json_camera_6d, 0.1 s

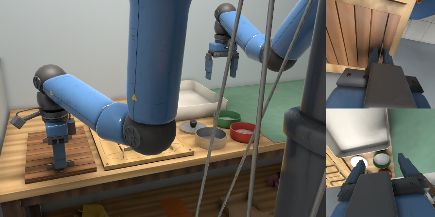R 220 -128 1186, -1 94 35, 95 -10 31, 94. L -273 140 828, -1 94 35, 35 33 -88, 18. Base. Camera 446, 1 -94 -35
{"right": {"position": [0.220, -0.128, 1.186], "rotation": [-0.325, -0.336, 0.884, 0.945, -0.103, 0.309], "gripper": 0.094}, "left": {"position": [-0.273, 0.140, 0.828], "rotation": [0.936, -0.110, 0.334, 0.351, 0.332, -0.875], "gripper": 0.018}, "base": [0.000, 0.000, 0.000]}

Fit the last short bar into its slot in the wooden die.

{"right": {"position": [0.220, -0.128, 1.186], "rotation": [-0.325, -0.335, 0.884, 0.945, -0.103, 0.309], "gripper": 0.094}, "left": {"position": [-0.273, 0.140, 0.828], "rotation": [0.936, -0.109, 0.334, 0.351, 0.334, -0.875], "gripper": 0.002}, "base": [0.000, 0.000, 0.000]}
